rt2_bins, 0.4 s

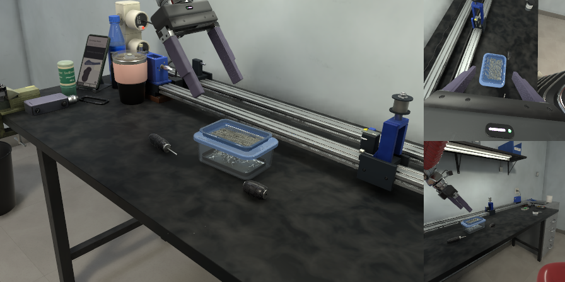R 492 -437 160, -39 -47 -79, -76 65 0, 108. Camera -323 -431 416, 91 0 -42, 1 -100 1

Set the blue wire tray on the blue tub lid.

0 128 128 129 128 128 128 40
